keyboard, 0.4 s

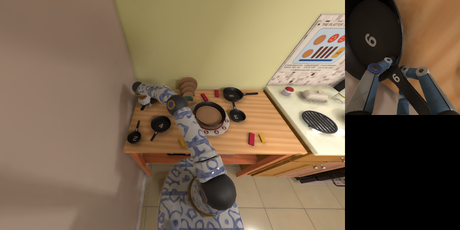R -204 685 645, 1 95 33, -2 33 -95, 10, tips 0 -23 152, -12 -6 125, 0 3 138. Base. Head 0 52. Camera 707, 0 78 62, 100 0 0

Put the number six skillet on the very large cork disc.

> r2 s1
